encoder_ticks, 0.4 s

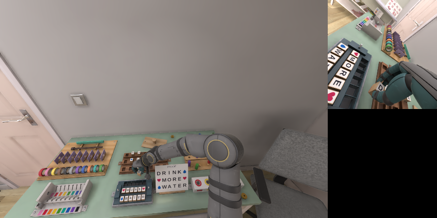R joints 24 35 59 122 -25 12 -22, 383 263 71, -1 -2 -100, 39 92 -2, 17, tips 13 25 104, 18 54 105, 4 54 105. Torso joints 509. Base. Camera 29 151 723, 84 -8 -53, -9 -100 0
2326,2444,2723,3438,1769,2181,1802,17,13,25,104,18,54,105,4,54,105,509,0,0,2048

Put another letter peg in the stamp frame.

1832,2254,2293,3479,1884,2059,2093,2,14,43,98,18,44,101,4,48,103,509,0,0,2048
